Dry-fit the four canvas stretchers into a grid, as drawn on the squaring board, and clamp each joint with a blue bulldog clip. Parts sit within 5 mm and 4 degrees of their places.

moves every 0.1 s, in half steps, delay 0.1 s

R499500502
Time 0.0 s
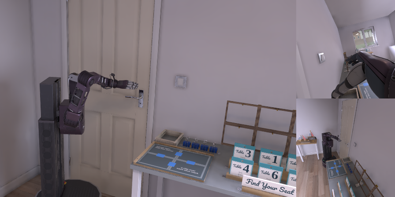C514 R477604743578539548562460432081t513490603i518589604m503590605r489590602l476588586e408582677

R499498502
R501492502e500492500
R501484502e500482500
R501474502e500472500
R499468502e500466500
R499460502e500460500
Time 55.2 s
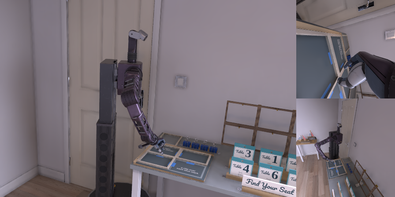C514 R537682650556582510502486599018t513518604i513561606m506537562r492533555l482533550e484592607

R561488568500460500500
R560490570498460501500
R556494573499460502500
R555496582499462502500
R554500593500468500500
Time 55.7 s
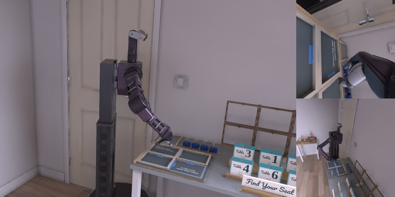C514 R551679667550582528469486594018t513518604i513561606m506537562r492533555l482533550e498601612

R549504596500468500500
R539508591500466500500
R528510583500462500500
R521512581500460500500
R519514580500458500500
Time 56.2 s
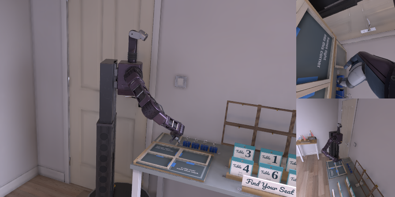C514 R561681689539582542443486581018t513518604i513561606m506537562r492533555l482533550e517611625

R519516580500460500500
R517518582500460500500
R517518580498460499500
R515516581499462498500
R517516580500464500500
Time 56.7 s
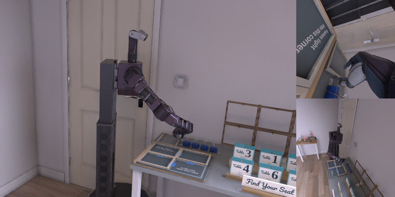C514 R566686711521582553417486553018t513518604i513561606m506537562r492533555l482533550e533618645

R512514571500470500500
R511512559498480501500
R505508538498490499500
R501504518499496498500
R499500504
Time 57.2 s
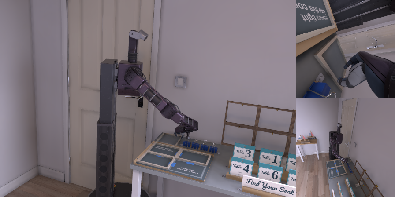C514 R568689724512582556409486540018t513518604i513561606m506537562r492533555l482533550e539620660

R498498501500500500500
hold
hold
R501500502
hold
hold
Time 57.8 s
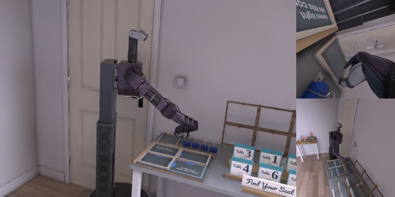C514 R568689724512582556409486539018t513518604i513561606m506537562r492533555l482533550e539620661

hold
R499512511500496500500
R502526520500492500500
R503540526500490500500
R505544526500492500500
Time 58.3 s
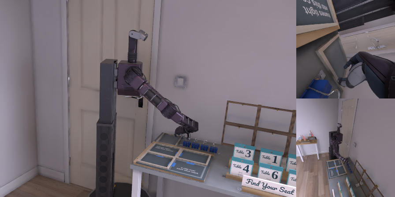C514 R569693726509582557408486535018t513518604i513561606m506537562r492533555l482533550e540622669

R504542520
R502532514
R500520506
hold
hold
